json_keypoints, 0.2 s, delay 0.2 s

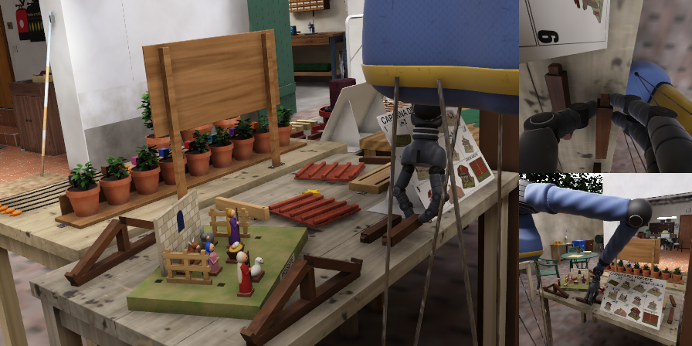R 400 -338 52, -5 27 -96, -99 -11 2, 16, tips 0 -22 176, 15 14 177, -15 19 178. Base. Camera -355 817 554, 73 -64 -26, -67 -73 -9
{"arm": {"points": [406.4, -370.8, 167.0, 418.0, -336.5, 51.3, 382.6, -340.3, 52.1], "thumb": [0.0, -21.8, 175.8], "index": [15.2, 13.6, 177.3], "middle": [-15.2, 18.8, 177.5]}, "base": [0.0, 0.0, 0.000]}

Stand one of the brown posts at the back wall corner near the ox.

{"arm": {"points": [407.9, -370.1, 168.3, 411.0, -335.7, 52.9, 390.5, -337.9, 53.5], "thumb": [0.0, 7.2, 161.7], "index": [15.2, -8.4, 167.3], "middle": [-15.2, -5.2, 167.5]}}
